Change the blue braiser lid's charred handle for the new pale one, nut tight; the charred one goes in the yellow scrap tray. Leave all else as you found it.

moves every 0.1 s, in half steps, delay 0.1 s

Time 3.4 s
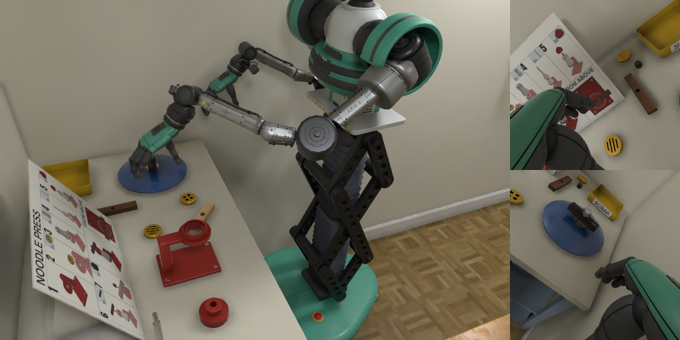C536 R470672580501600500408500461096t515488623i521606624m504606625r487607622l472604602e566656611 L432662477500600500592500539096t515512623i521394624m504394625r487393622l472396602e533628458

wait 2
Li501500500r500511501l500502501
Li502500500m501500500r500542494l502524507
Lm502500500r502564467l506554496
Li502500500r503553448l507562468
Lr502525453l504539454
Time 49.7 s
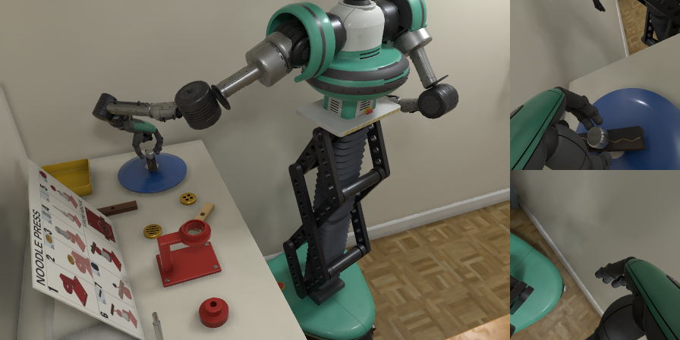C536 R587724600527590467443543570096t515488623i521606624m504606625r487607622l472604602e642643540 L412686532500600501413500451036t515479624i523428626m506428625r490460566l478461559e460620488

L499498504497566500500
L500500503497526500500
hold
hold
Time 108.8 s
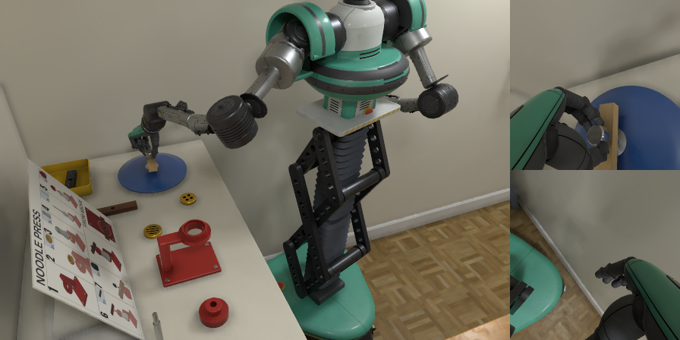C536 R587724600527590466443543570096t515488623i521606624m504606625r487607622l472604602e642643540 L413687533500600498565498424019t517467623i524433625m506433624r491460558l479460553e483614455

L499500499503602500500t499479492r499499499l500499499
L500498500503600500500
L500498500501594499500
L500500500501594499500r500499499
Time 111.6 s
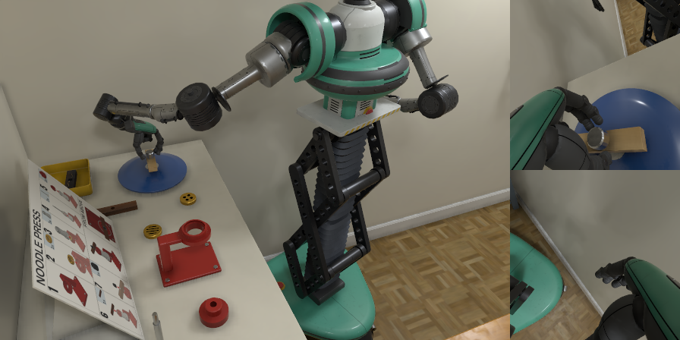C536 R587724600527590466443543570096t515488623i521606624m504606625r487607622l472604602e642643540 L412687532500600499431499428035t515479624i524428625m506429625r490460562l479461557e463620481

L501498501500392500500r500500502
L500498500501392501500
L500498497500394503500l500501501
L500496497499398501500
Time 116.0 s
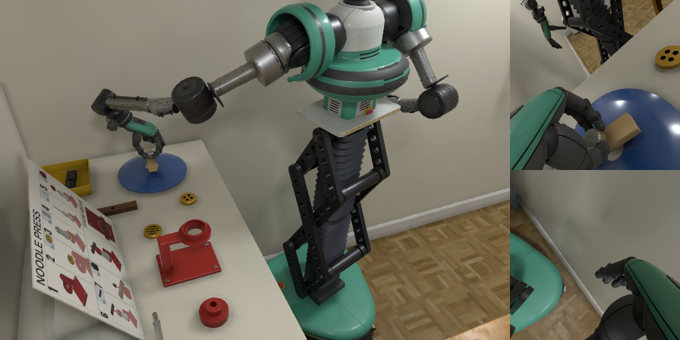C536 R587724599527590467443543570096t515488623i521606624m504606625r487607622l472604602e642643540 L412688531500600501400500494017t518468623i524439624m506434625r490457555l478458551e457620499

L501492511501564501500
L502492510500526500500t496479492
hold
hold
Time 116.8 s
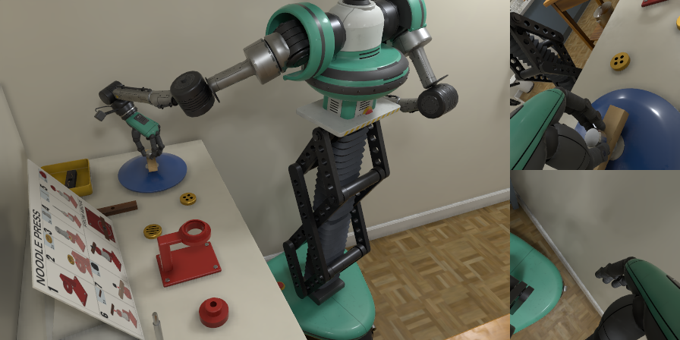C536 R587724599527590467443543570096t515488623i521606624m504606625r487607622l472604602e642643540 L411687532500600500405500532018t517469623i524438625m506433626r490457555l478458551e456620502

L502496507500464500500t500501499i500499499m500498499
L502500504500434500500t500501500i500499500m500497500
L501500501499408501500t499505500i500495500m500495500r500501501l500501501
L501500499500396500500t498506500i499494500m500497500r500503503
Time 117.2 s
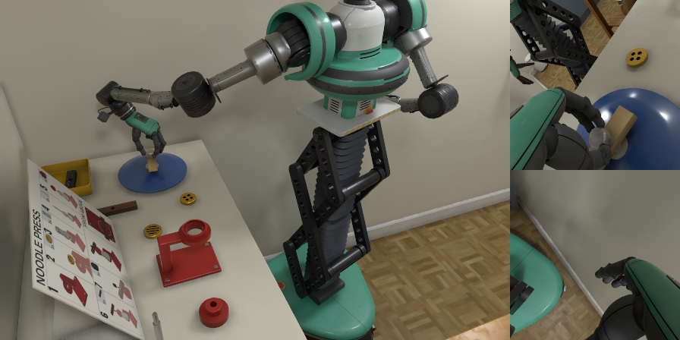C536 R587724600527590466443543570096t515488623i521606624m504606625r487607622l472604602e642643540 L412687533500600500400500496025t518472624i525434625m507430625r490457555l478458551e458621497

L501500496500392500500t498507501i499492501r500501505l501502505
L501500496500390500500t498503501i499497501r500501504l501501504
L503498497500390500500r500501507l501501506
L499492504501392501500r500501505l500501504
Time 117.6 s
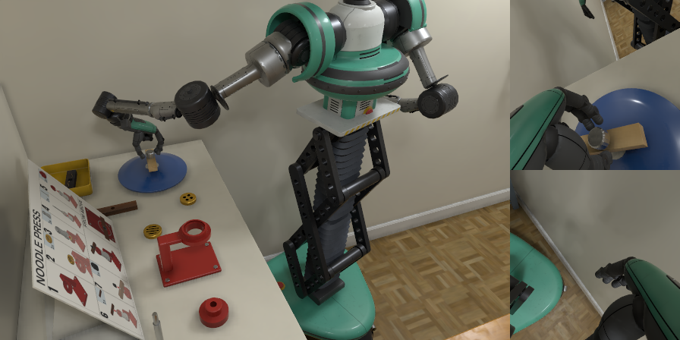C536 R587724600527590466443543570096t515488623i521606624m504606625r487607622l472604602e642643540 L412687532500600499431499427036t515479624i524427626m507428625r490459560l479460555e464618478

L501496501501392501500r500501505l500501504
L503500497500392500500
L503502494499390501500
L500498497499394501500
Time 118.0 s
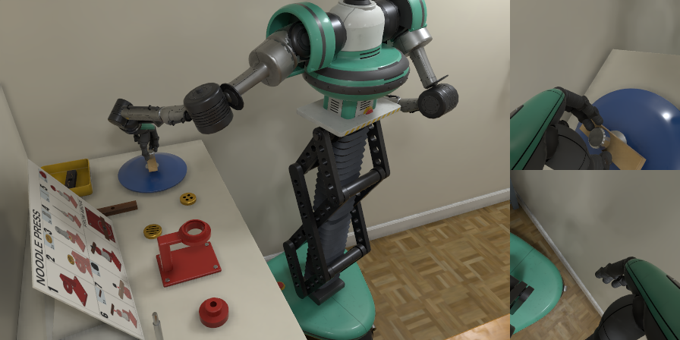C536 R587724600527590466443543570096t515488623i521606624m504606625r487607622l472604602e642643540 L412686533501600499501499400035t515478625i524428626m507428625r490460566l478461559e475612461

L500496500499402501500
L501498501501406501500
L503498506501408501500
L502500507499406501500
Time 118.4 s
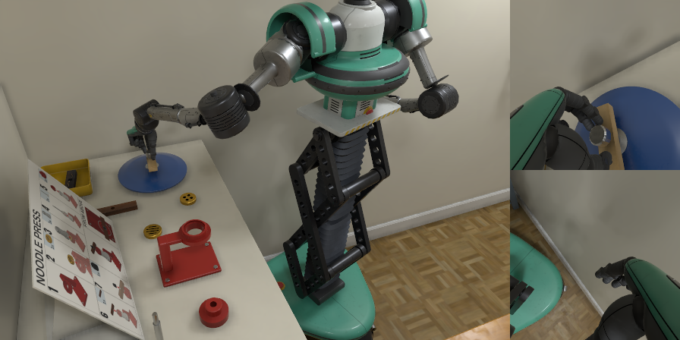C536 R587724600527590466443543570096t515488623i521606624m504606625r487607622l472604602e642643540 L413686533501600499559498419035t515478625i524428626m507428625r490460566l478461560e480610455

L500498506499402501500
L499498504499398501500
L500498506499394501500
L499498507497392500500
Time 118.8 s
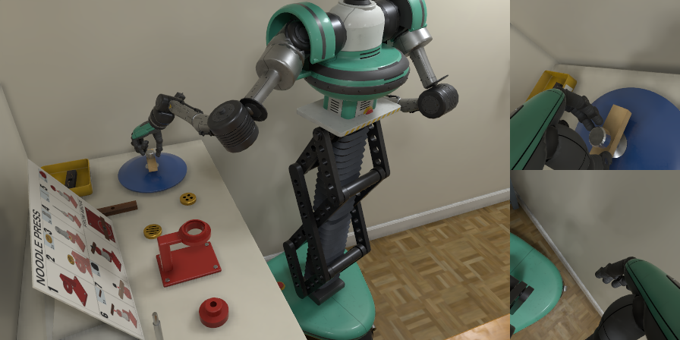C536 R587724600527590467443543570096t515488623i521606624m504606625r487607622l472604602e642643540 L413686533501600501599499486035t515478625i524428626m507428625r490460566l478461560e483624461

L499498504497398500500
L500498503497434500500
hold
hold
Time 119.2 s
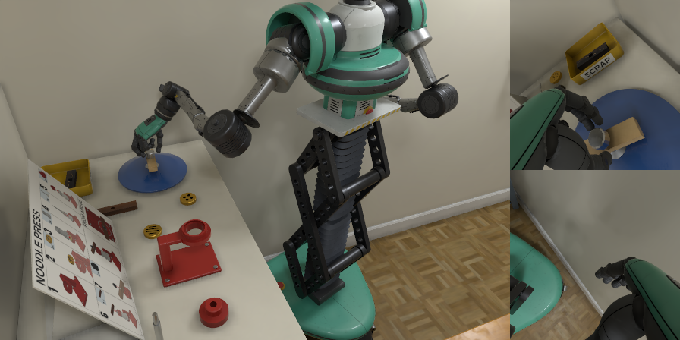C536 R587724600527590466443543570096t515488623i521606624m504606625r487607622l472604602e642643540 L412685534500600501591500541035t515478625i524428626m507428625r490460566l478461560e480632470

hold
Lt500496500i500504500m500503500
L500502500t500491500i500509500m500508500
L500504500499502499500t500496500i500503500m500503500
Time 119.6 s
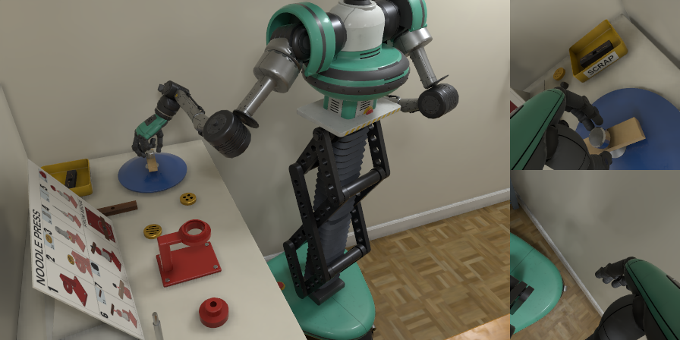C536 R587724600527590466443543570096t515488623i521606624m504606625r487607622l472604602e642643540 L413685534500600500590500543032t515477625i524430626m507429625r490460566l478461560e480633471

L501504499t500492498i500503499m500503499r500499499l501500499
L503504497500504500500t501485495i499506497m499506497r500500497l501500497
L503504497500518500500t502476491i498512496m499512495
L501502499500536500500r500500497
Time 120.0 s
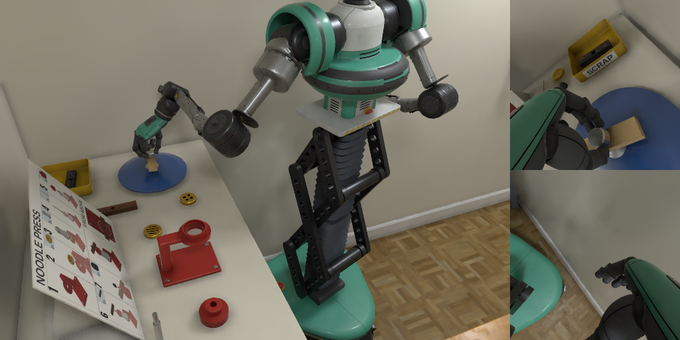C536 R587724600527590466443543570096t515488623i521606624m504606625r487607622l472604602e642643540 L412686534500600500592500540021t516469623i524434625m506432625r490460564l479461558e480632469

L501502496500564500500t502477491i498513496m500513495r500500497l501500497
L500502494500588500500t501478492i499514496m500512496r500500497
L500502494500602500500r500500497
L500502494501608501500r500500497l500500498
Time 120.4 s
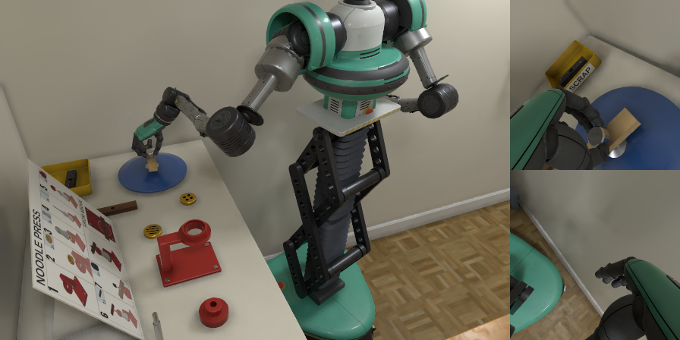C536 R587724600527590466443543570096t515488623i521606624m504606625r487607622l472604602e642643540 L413686533501600499600499491019t517468623i524434625m506433624r491460561l480461555e484622459

L500502494503608500500
L500502494501604499500
L498500496504594496500r499499498l500499499
L500500497505594494500
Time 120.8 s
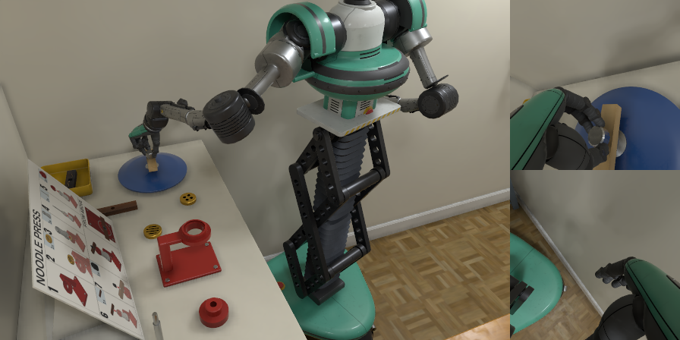C536 R587724600527590466443543570096t515488623i521606624m504606625r487607622l472604602e642643540 L413687533501600499566498425019t516468623i525434625m506433625r491460558l479461553e479607456

L498502496503606503500
L499502499503612506500i497513496r500499499l500499499
L500502500503600503500
L499502501501586501500
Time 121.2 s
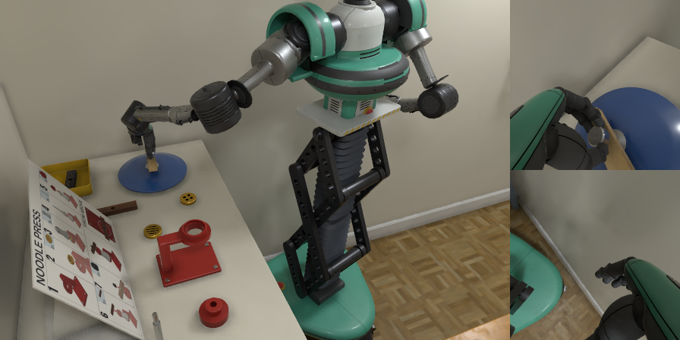C536 R587724600527590466443543570096t515488623i521606624m504606625r487607622l472604602e642643540 L413687533500600499508499400019t515468623i525435625m506433625r490459557l479460552e473609461

L503506494499582499500r500498499l500499499
L501504499500588500500
L500502503501594499500
L497500506501596499500
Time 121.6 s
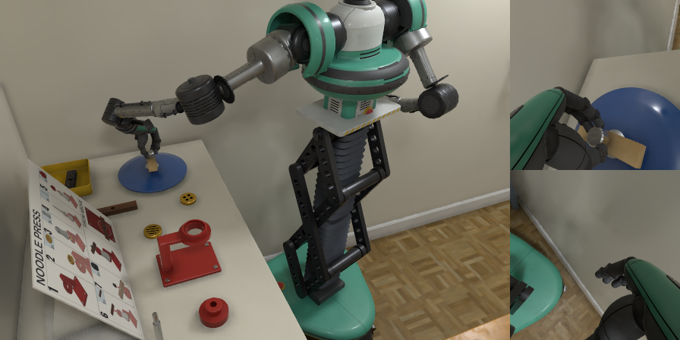C536 R587724600527590466443543570096t515488623i521606624m504606625r487607622l472604602e642643540 L412687532499600500443499418019t514468623i524435625m506433625r490457556l478458551e463615478

L500500506499588499500
L500500506497578500500
L500500506500570500500
L502500504500564500500
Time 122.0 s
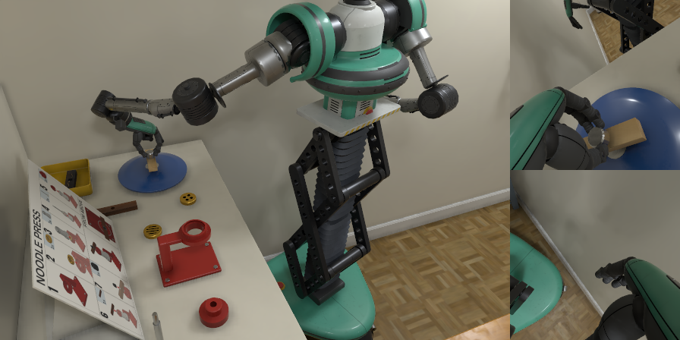C536 R587724599527590467443543570096t515488623i521606624m504606625r487607622l472604602e642643540 L411687532499600501409500459019t515469623i524435625m506434625r490457556l478458551e459620490

L502500504500562500500
L500500506500560500500
L500500506499558499500
L500500506499558501500
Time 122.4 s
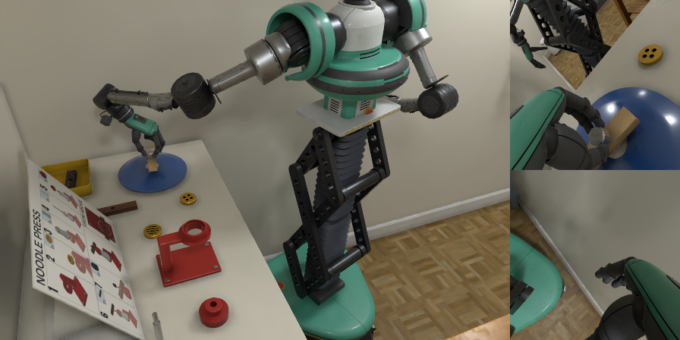C536 R587724600527590467443543570096t515488623i521606624m504606625r487607622l472604602e642643540 L411687532500600501400500507019t516469623i524435625m506434624r490457556l478458551e456620501

L500500503499542501500
L500500503500520500500
hold
hold
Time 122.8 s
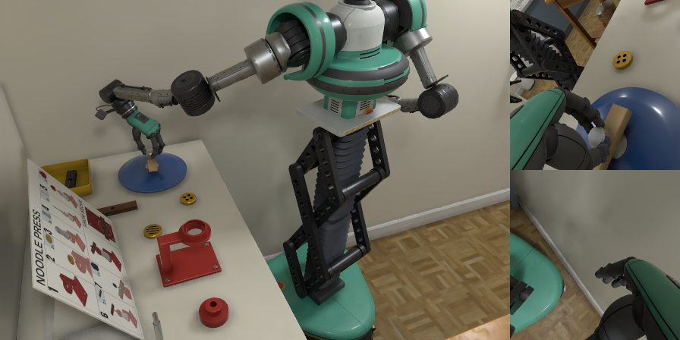C536 R587724600527590466443543570096t515488623i521606624m504606625r487607622l472604602e642643540 L411687533500600501405500531019t516469623i524435625m506434624r490457556l478458551e456620502

Lt500485495i499508498m500507498
L500500503497498500500t500496499i500502499m500502499
L500500503497492500500t500501500i500499500m500499500
L501500501499480499500t500502500i500499500m500499500
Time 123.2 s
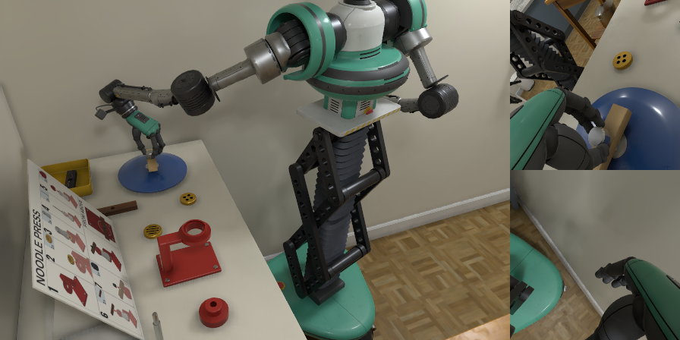C536 R587724600527590466443543570096t515488623i521606624m504606625r487607622l472604602e642643540 L411687533500600500405500530021t516469624i524434625m506433625r490457556l478458551e456620503

L501500501500460500500t500502500i499498500m500498500
L501500499500428500500t500502500i500498500m500498500
L503500497500404500500t500506500i499495500m500496500r500501502l500501501
L501500496500394500500t499507500r500503503l501503503
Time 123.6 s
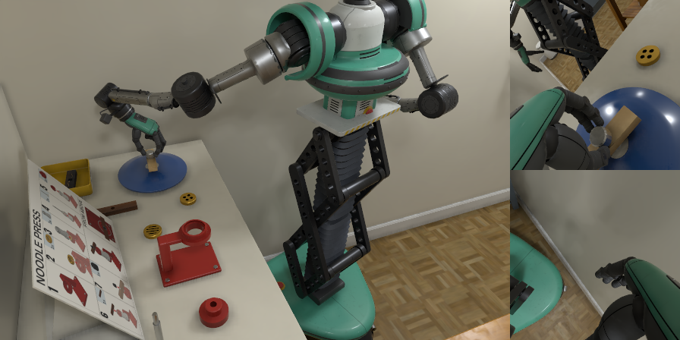C536 R587724600527590466443543570096t515488623i521606624m504606625r487607622l472604602e642643540 L412687533500600499402500483028t516473624i524431625m506430625r490457556l478458551e458621497

L501500496500392500500t499506500i500498500r500502506l501502505
L501498496500392500500t499503500r500501504
L500496497500392500500r500500503l500500502
L493486507504392501500r500500502l500500503
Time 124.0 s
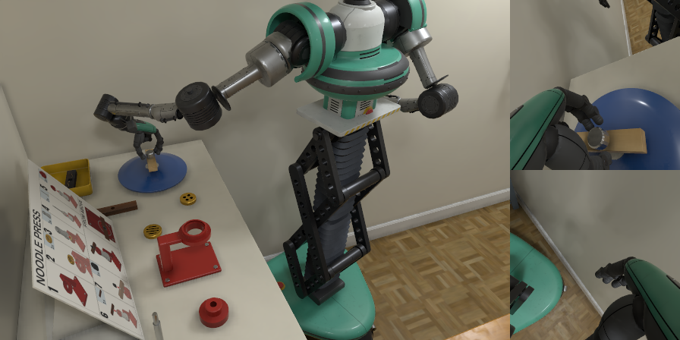C536 R587724600527590466443543570096t515488623i521606624m504606625r487607622l472604602e642643540 L412687532500600499434499425035t515479624i524428625m506428625r490460561l479461555e462619483

L500494503503392500500r500500502
L507504495499392499500r500500502l500500503
L505506491497390500500r500500502
L501498493499394501500r500500502
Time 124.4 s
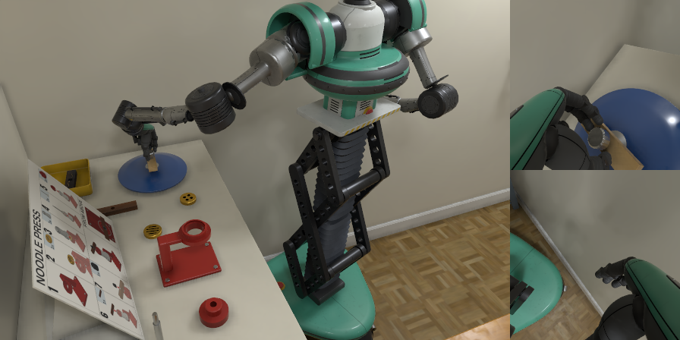C536 R587724600527590466443543570096t515488623i521606624m504606625r487607622l472604602e642643540 L412687533501600499505499400036t515479624i524428625m506428625r490460564l478461558e471611464

L501496499500402503500r500500502l501500501
L503498503500406503500
L503500506501408501500
L500500506500404500500
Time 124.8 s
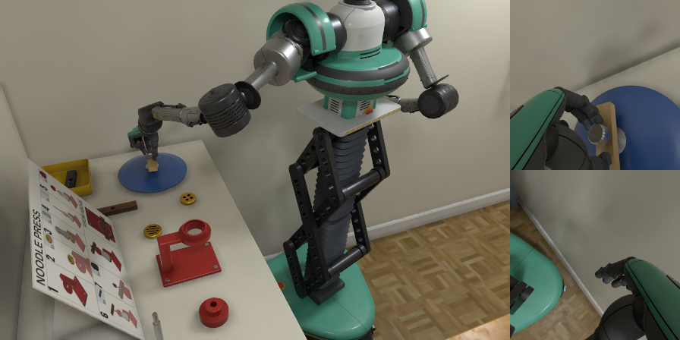C536 R587724600527590466443543570096t515488623i521606624m504606625r487607622l472604602e642643540 L413687533501600500573499432036t515479624i524428625m506428625r490460566l479461560e481610455

L500500506500400500500
L500498506499396501500
L500500506497394500500
L499500504497392500500
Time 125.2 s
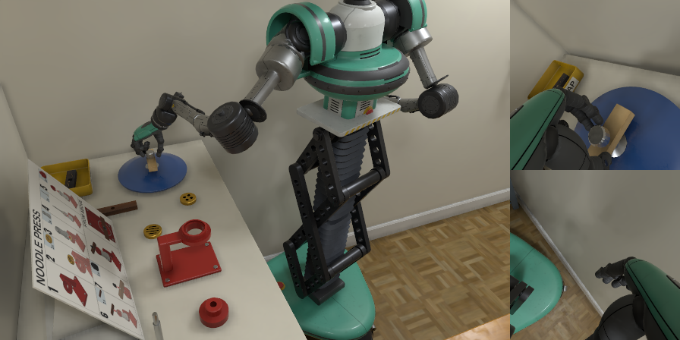C536 R587724600527590467443543570096t515488623i521606624m504606625r487607622l472604602e642643540 L413686533500600501600500499036t515479624i524428625m506428625r490460566l479461560e483624461

L499500504497404500500
L502498504497444500500
L501500501499480499500
hold
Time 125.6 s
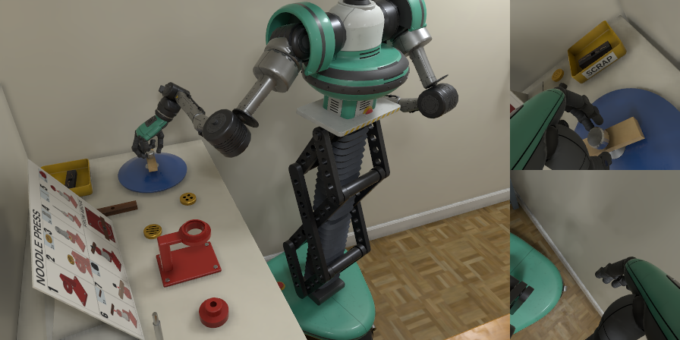C536 R587724600527590466443543570096t515488623i521606624m504606625r487607622l472604602e642643540 L412686534499600501590500543036t515479624i524428625m506428625r490460566l479461560e480632470

L501500499
Le503506503
Le519528512
L500500503e536550522
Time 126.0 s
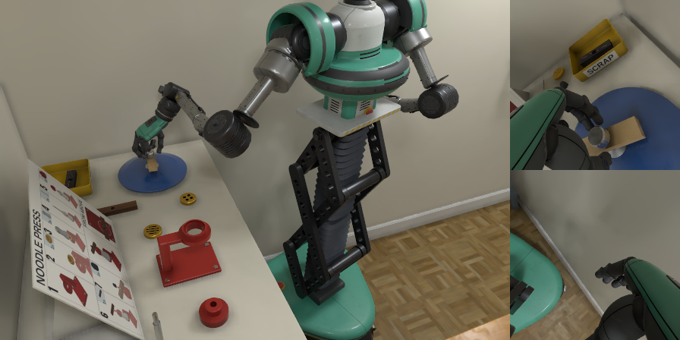C536 R587724600527590466443543570096t515488623i521606624m504606625r487607622l472604602e642643540 L413686533500600501590500543036t515479624i524428625m506428625r490460566l479461560e480633470

Le543558531
L501500501e543554533
Le543552539
Le543548542
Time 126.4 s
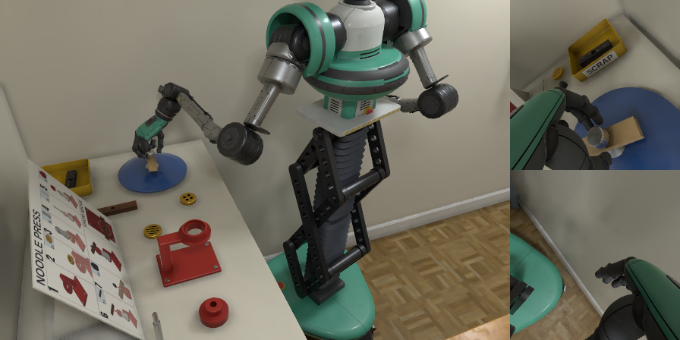C536 R587724600527590466443543570096t515488623i521606624m504606625r487607622l472604602e642643540 L413686534500600501590500543036t515479624i524428625m506428625r490460566l479461560e488643476

Le533536535
hold
hold
L500500500t500501500
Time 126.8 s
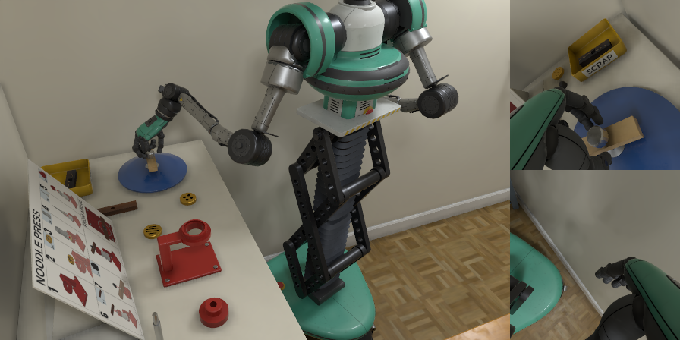C536 R587724600527590466443543570096t515488623i521606624m504606625r487607622l472604602e642643540 L413686534500600500590500543036t515479624i524428625m506428625r490460566l479461560e494651483

Lt500495500i500505500m500505500
L500500500499502499500t500490500i500511500m500511500
L499500499t500490500
L499500499500504500500t500494501i499500500m500501500
L501500499500512500500t501498499i499501499m500502498r500500499l500500499
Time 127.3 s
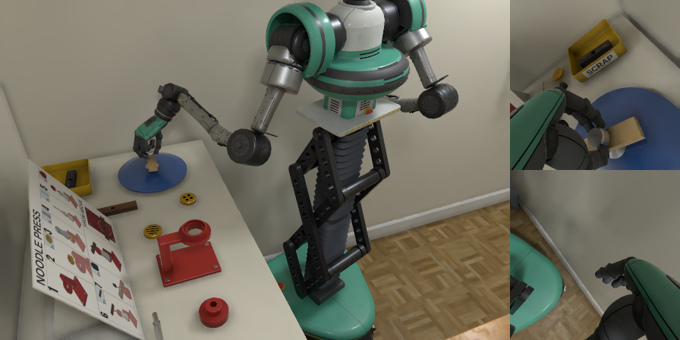C536 R587724600527590466443543570096t515488623i521606624m504606625r487607622l472604602e642643540 L412686533500600500591500542022t515472624i525436626m506434626r490460566l479461560e494650483

L503500500500526500500t502487495i498506497m500506496r500500497l500500498
L501500499500550500500t502478491i498513496m500512495l500500497
L500500497501576501500r500500497
L501500496503594500500t501478492i498514496m500513495r500500497l501499497
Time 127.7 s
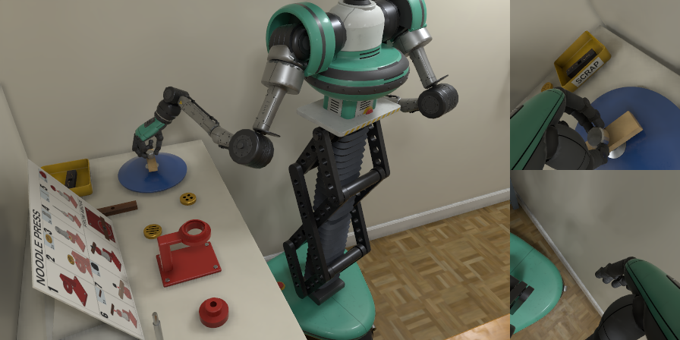C536 R587724600527590466443543570096t515488623i521606624m504606625r487607622l472604602e642643540 L412687533500600499599500516019t516469623i523435625m506434624r490460563l479461557e495648477

L501498496503598500500
L501500496501598501500r500500497l501499498
L498500496501600501500m499513496r500500497l500500498
L500500494501600499500
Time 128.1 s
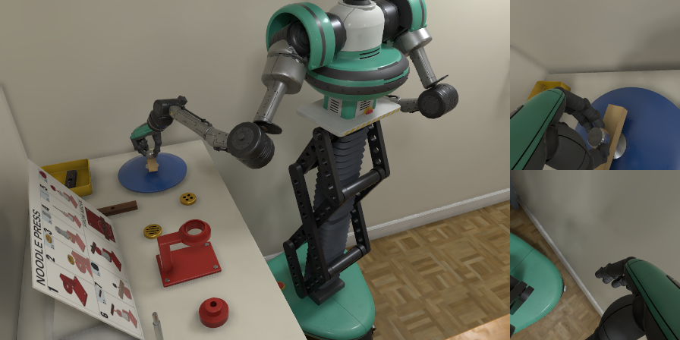C536 R587724600527590466443543570096t515488623i521606624m504606625r487607622l472604602e642643540 L412687533500600499580500440019t516469623i524436625m506435625r491460560l479460554e493632460

L498500496501598499500t500477492r499499497l500500498
L497500494503598500500
L498500496503600500500
L497500497503592500500r500499499l500499499
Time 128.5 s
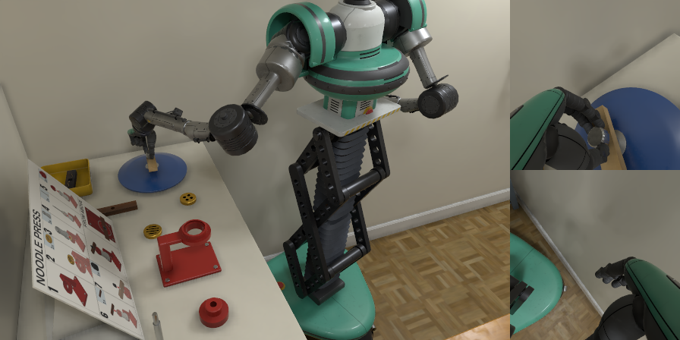C536 R587724600527590466443543570096t515488623i521606624m504606625r487607622l472604602e642643540 L412687533500600500531500405019t516469623i524435625m506435625r490459557l479460552e484623459

L497500497501580499500
L497498497500564500500
L499498499500550500500t499478492m500512495r500499499l500499499
L499500499500532500500
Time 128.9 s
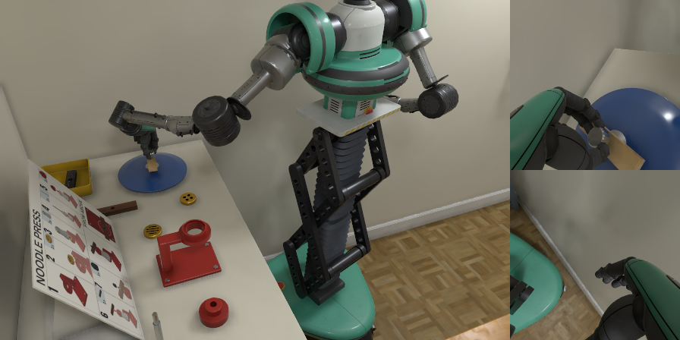C536 R587724600527590466443543570096t515488623i521606624m504606625r487607622l472604602e642643540 L412687533499600500478500402019t516469623i524435625m506435625r490458557l478459552e474622467

hold
L499498499500504500500
hold
hold
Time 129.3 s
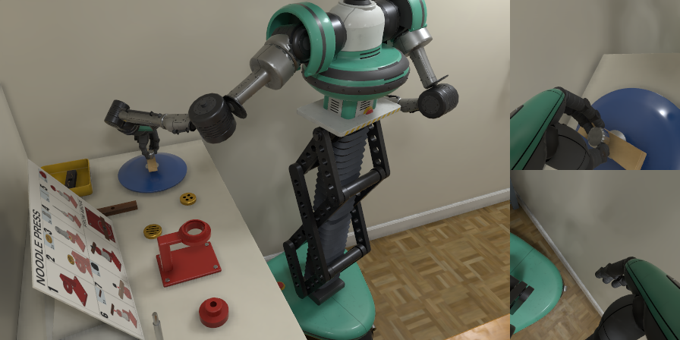C536 R587724600527590466443543570096t515488623i521606624m504606625r487607622l472604602e642643540 L412687532499600501468501405019t516469623i523435625m506435625r490458556l478458551e471621470

L499500499499506499500t498478491r499499500
L499500499499512499500
L497498500499520499500
L497498500499526499500
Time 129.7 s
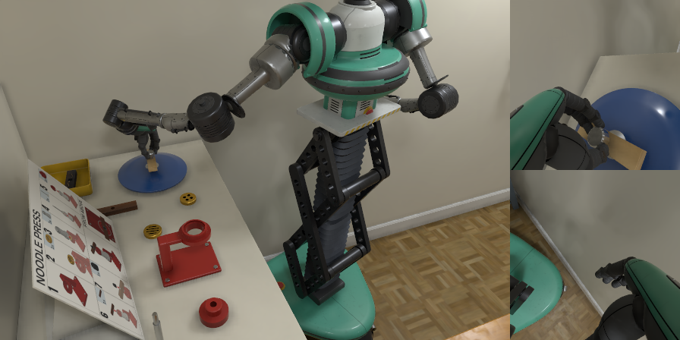C536 R587724600527590466443543570096t515488623i521606624m504606625r487607622l472604602e642643540 L412687532500600500461500408019t516469623i523436625m506435625r489457556l478458551e469621472

L497498500499530499500
L499498501500532500500
L499498501500532500500
L499498501499532501500
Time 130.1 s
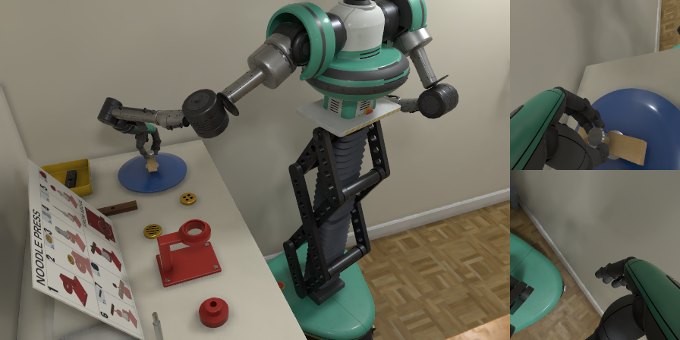C536 R587724600527590466443543570096t515488623i521606624m504606625r487607622l472604602e642643540 L412687532500600500442500419019t516469623i523436625m506435625r489457556l478458551e466622478

L499498501499532501500t497478492i499513496
L499498501500532500500
L499498501500524500500
L499498501500512500500
